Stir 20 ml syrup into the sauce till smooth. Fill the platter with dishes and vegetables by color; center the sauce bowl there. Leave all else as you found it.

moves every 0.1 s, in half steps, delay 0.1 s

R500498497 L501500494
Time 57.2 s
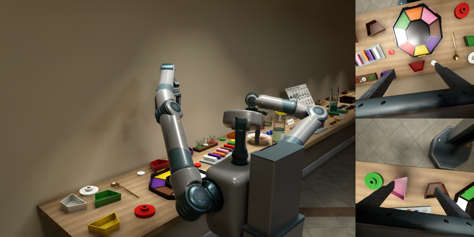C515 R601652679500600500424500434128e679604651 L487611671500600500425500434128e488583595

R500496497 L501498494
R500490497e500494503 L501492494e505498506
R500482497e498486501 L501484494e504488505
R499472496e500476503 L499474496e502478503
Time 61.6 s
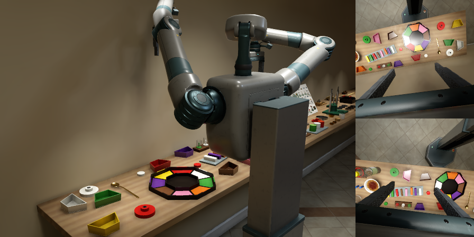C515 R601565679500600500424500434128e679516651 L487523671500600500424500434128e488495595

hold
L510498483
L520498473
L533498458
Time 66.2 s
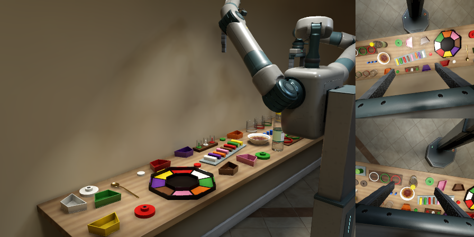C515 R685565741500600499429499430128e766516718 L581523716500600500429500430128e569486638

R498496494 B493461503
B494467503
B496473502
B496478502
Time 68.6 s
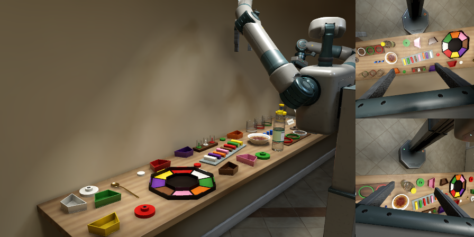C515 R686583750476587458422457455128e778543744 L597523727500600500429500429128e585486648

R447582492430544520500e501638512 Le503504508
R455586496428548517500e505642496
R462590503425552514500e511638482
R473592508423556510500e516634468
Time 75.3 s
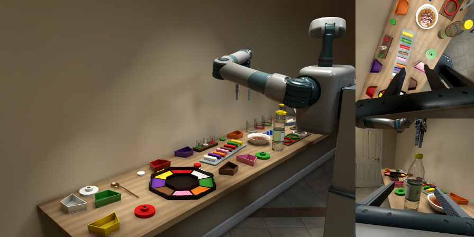C515 R687649757403500475475500597128e791610708 L601597735500600500598500479060e558541662

R428502484
R420500480e473522518
R420500480
R423498478 L502498496
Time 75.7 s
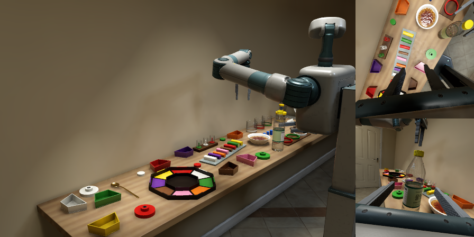C515 R674650755403500475475500597128e787614710 L601597735500600500598500479060e558541662

R427498480
R438498481
R452498486
R472498489
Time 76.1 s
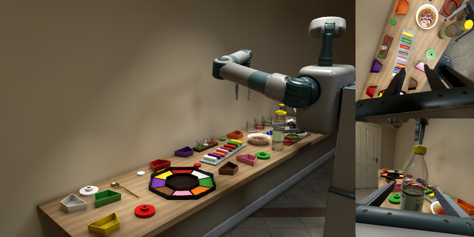C515 R663650752403500475475500597128e783618712 L601597735500600500598500479060e558541662

hold
hold
R500498497500500500495
R500498497
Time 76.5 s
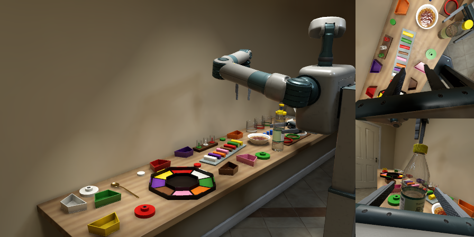C515 R661650751403500475475500597128e783618712 L601597735500600500598500479060e558541662

hold
R499498496500500500495
hold
R500496497500500500495
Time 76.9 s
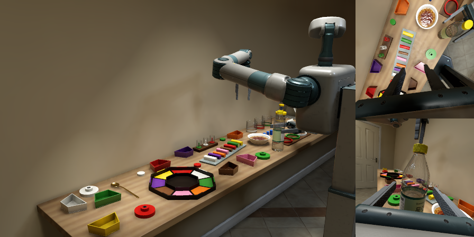C515 R661650751403500475475500597118e783618712 L601597735500600500598500479060e558541662

hold
R500496497500500500495
R500498497
R500498497500500500495
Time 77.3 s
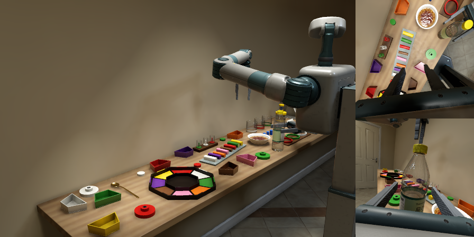C515 R661650751403500475475500597108e783618712 L601597735500600500598500479060e558541662

hold
R500498497500500500495
hold
R499498496502500499495
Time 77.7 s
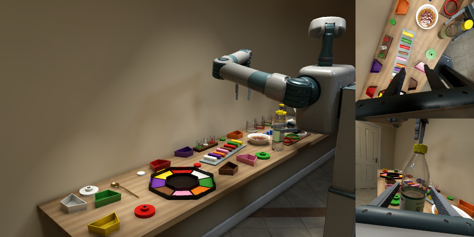C515 R661650752403500475475501597098e783618712 L601597735500600500598500479060e558541662

hold
R500498497500500500495
R500498497
R500498497501500502495
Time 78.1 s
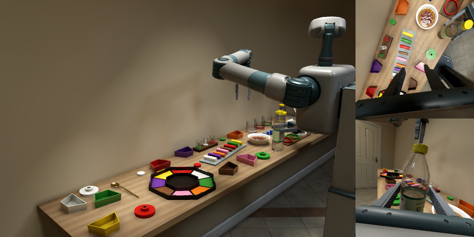C515 R661650751403500475475501597088e783618712 L601597735500600500598500479060e558541662

hold
R500496497500500500495
R500496497500500500500
R500496497500500500495
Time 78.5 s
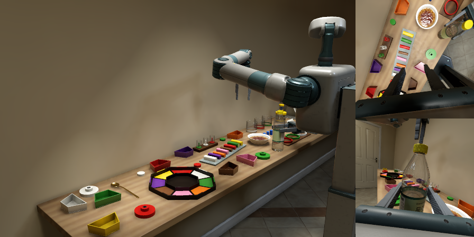C515 R661650751403500475475500597078e783618712 L601597735500600500598500479060e558541662

hold
R499498498500500500495
hold
R499498498500500500495
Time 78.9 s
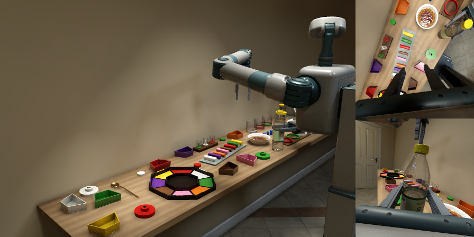C515 R661650751403500475475500597071e783619712 L601597735500600500598500479060e558541662

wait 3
R500498497500500500495
hold
hold
R500480497
R500458497
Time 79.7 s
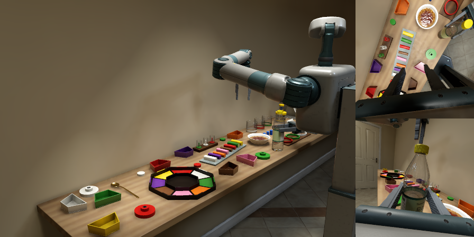C515 R661650751403500475475501597069e783618712 L601597735500600500598500479060e558541662

R498420497
R491396492e527442522
R464398482501492502500
R431420472501486502500
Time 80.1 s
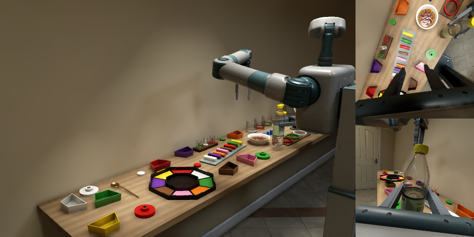C515 R660636751403501474474501597069e787610715 L601597735500600500598500479060e558541662

R402454466501478502500
R387482462500476500500
R380498460500474500500
R376504455500474500500
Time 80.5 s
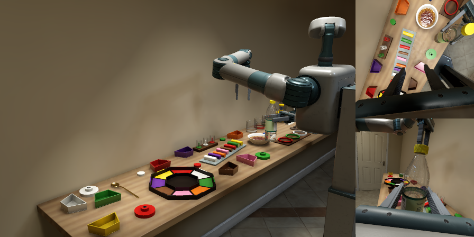C515 R642632746408500462462501592069e775613727 L601597735500600499598500479060e558541662

R375504454501474502500
R372504453503474500500
R372506453502474499500
R371506454502474499500
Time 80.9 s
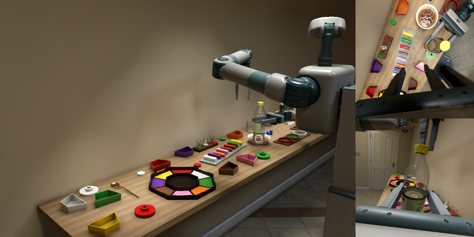C515 R621633738415500448448500585069e754623736 L601597735500600500598500479060e558540662

R376506455500474500500
R384504459500476500500
R406502465500480500500
R432500473503486500500
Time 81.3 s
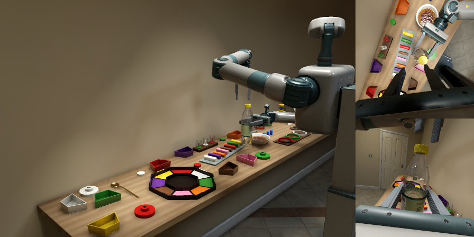C515 R601635732423500436436501577069e731630741 L601597735500600500598500479060e558540662

R461498482
hold
hold
hold
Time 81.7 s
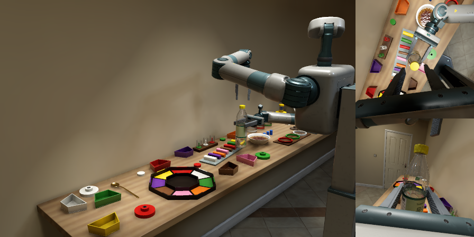C515 R597636730425500433433500575069e725631741 L601597735500600500598500479060e558540662

hold
R499494496498500501500
hold
hold
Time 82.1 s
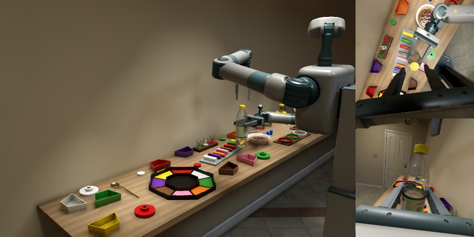C515 R596635730425500433433500575069e725631741 L601597735500600500598500479060e558540662

R500494497 L501512494502508499495
L500528493502518499500
L500546490502524499500
L500554490500524500500
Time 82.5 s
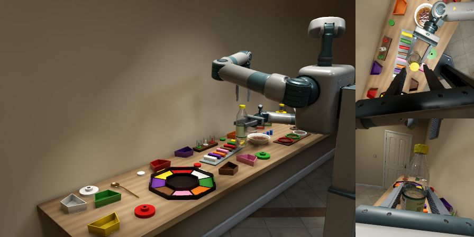C515 R596635730425500433433500575069e725631741 L601601734500600500596500472055e556543662

L500552493500516500500
L501542494
L502526496
hold
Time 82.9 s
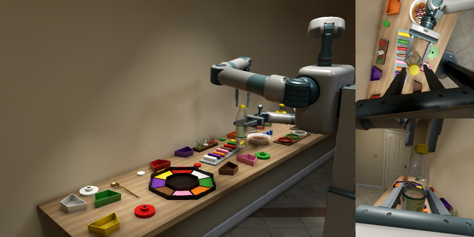C515 R596635731425500433433500575069e725631741 L601609734500600500594500465055e556549662

hold
L501498494501500502460
L499498496501500502460
L499498496500500500461
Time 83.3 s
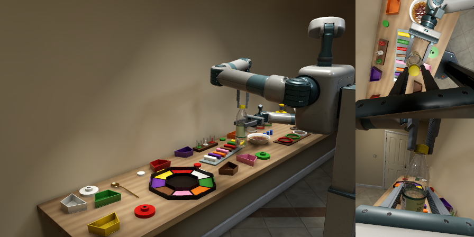C515 R596635730425500433433499575069e725631741 L601609734500600500594500465034e556549662

hold
hold
hold
hold
R500494497500504500500 L501496494502474499500
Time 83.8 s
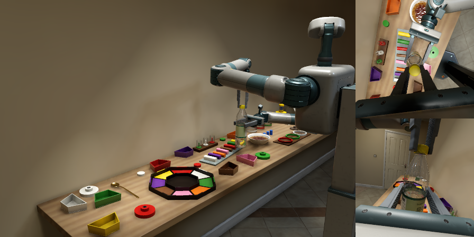C515 R596635730425500433433500575069e725631741 L601609734500600500594500465034e556549662

R499494498500508500500 L501496494502444499500e501496502
R497496500500516500500 L502496496502408499500
R497498500499520498505e530502490 L502496496500382500500
R497498500499524498500 L502496496500368500500e504492502
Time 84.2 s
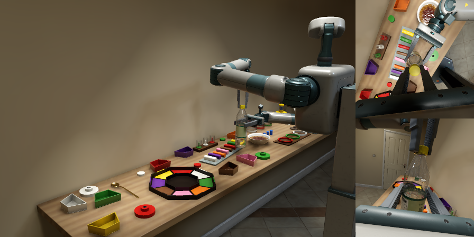C515 R596635731423500436436499577067e728631740 L601610734500600501600500497034e555548661

R498498501499524498500 L502496496500360500500
R498498501499524498500 L502496496499360498500e504492502
R498498501499522498505 L501496494499362498500
R498498501500520500500 L501494494500362500500e504490502
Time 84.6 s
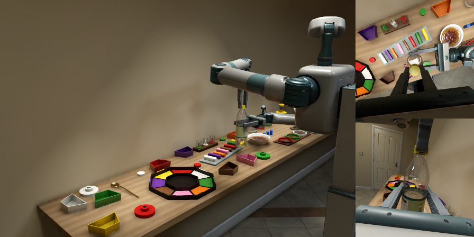C515 R596635731415500448448500585067e734632737 L601610734500600500572500570034e555547661

R498498501500520500500 L501494494500362500500
R498498501500520500500 L501494494500362500500e506484501
R500498500497522500500 L501496494499362498500
R498498501497522500500 L501494494499362498500
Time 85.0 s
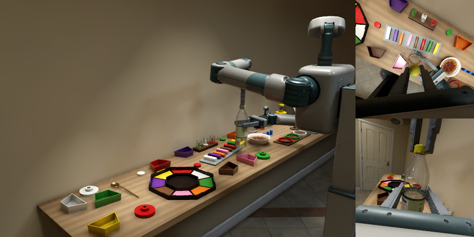C515 R595636732409500458458499591066e739633735 L601610734500600501500499600034e555545661

R498496501497520500500 L501494494499362498500
R498496501498520501500 L501494494500362500500e504488502
R500498500497520500500 L501494494500362500500
R500498503497522500500 L501494494499362498500e507480502
